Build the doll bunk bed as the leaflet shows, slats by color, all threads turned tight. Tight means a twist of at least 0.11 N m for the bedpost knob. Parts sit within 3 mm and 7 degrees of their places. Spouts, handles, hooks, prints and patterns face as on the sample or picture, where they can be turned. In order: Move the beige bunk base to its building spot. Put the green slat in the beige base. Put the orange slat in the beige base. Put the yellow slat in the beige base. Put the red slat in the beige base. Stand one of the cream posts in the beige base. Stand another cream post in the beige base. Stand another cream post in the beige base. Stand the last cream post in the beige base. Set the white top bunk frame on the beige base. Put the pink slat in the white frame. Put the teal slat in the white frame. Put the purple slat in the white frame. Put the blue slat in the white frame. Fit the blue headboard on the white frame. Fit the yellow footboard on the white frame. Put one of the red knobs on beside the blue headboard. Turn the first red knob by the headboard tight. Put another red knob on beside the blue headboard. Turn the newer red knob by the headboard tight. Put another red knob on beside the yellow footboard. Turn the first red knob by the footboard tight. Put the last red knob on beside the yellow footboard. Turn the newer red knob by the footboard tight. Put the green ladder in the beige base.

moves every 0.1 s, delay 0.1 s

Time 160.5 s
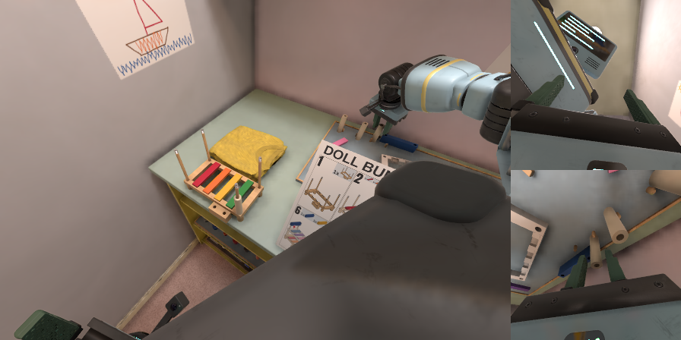C549 R612620404529594517450500586034e604545322 L459556248518402509407486534110e454620166 E470550

R500501499
R500501500500500500466
hold
R500500500
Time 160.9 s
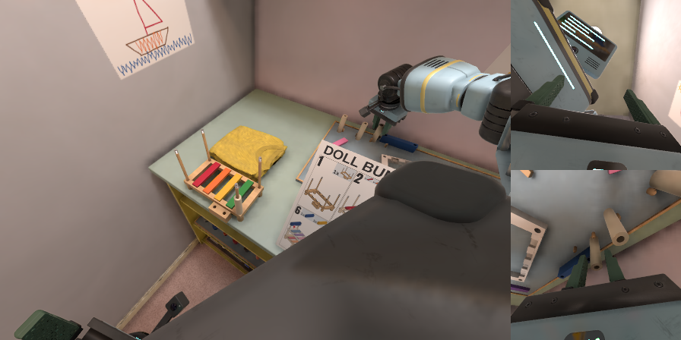C549 R612620404529594517450500586018e604545322 L459556248518402509407486534110e454620166 E470550

hold
hold
hold
R498490498
R493481495
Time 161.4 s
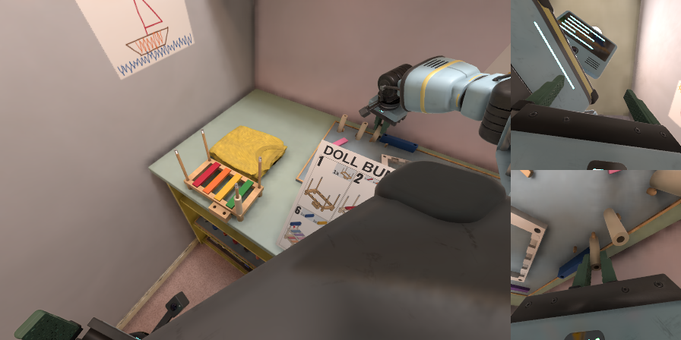C549 R612620404529594517450500586017e605544321 L459556248518402509407486534110e454620166 E470550

R480480484
R466484472
R460488466
R459491466
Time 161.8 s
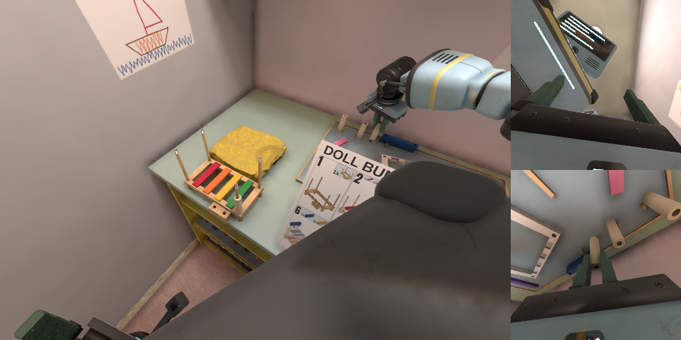C549 R602612395529594517450500586017e612542315 L459556248518402509407486534110e454620166 E470550

R467494473
R477496481
R488499490
hold
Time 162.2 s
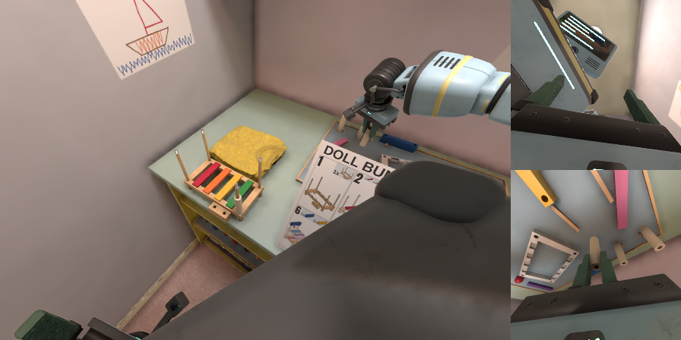C549 R589610385529594517450500586017e614542313 L459556248518402509407486534110e454620166 E470550

hold
hold
B504502500
B515507501
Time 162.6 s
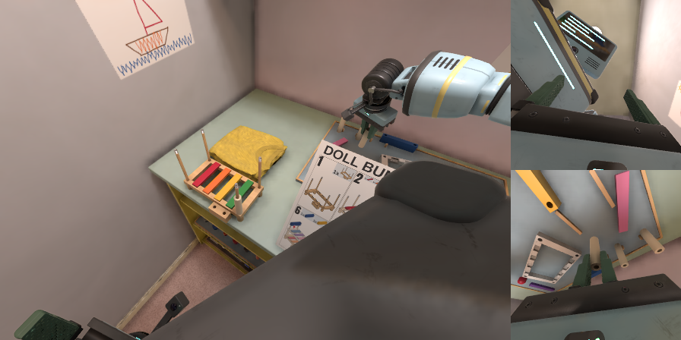C549 R589610385529594517450500587017e614542313 L459556248518402509407486534110e454620167 E470550

B529513501
B541519502
B546522502
B544521502
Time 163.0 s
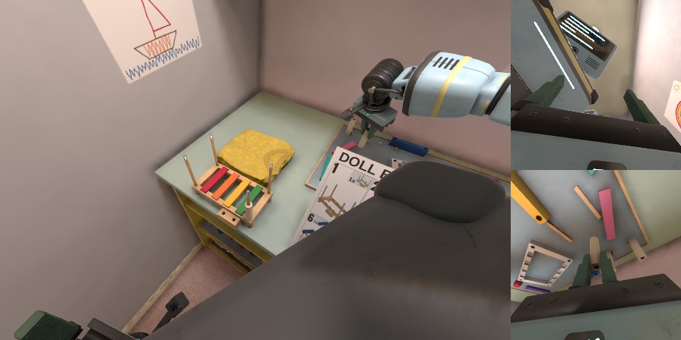C549 R589610385529594517450500586017e612542314 L459556248518402509407486534110e452620168 E470550

B536517501
B522510501
hold
hold
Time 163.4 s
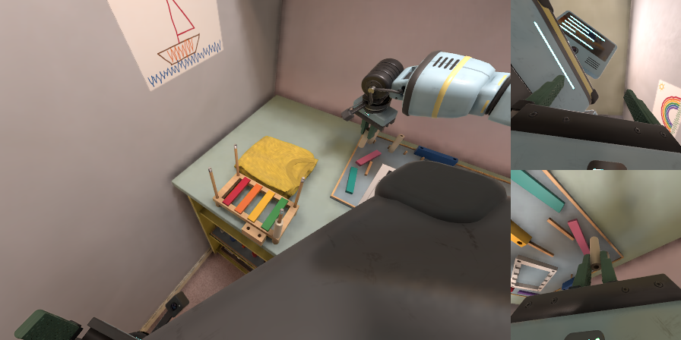C550 R589610384529594516450500587017e616541312 L459556248518402509407486534110e456620165 E470550

hold
hold
hold
hold
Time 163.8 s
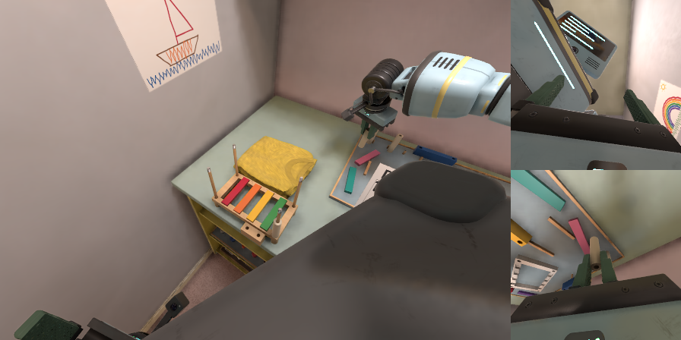C549 R589610385529594517450500587017e614542313 L459556248518402509407486534110e454620166 E470550

hold
R491494491501510503500
R480488482502521507500
R471484474502530509500
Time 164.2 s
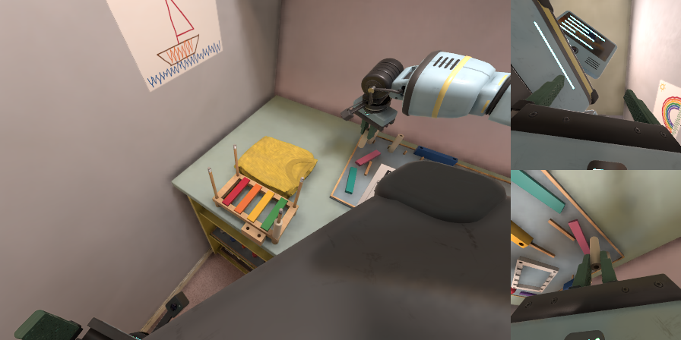C549 R586609382527595515459497591017e615541312 L459556248518402509407486534110e454620166 E470550

R468482469501535510500
R466481468501537509500
R466481468500538508500
R465481467499538508500
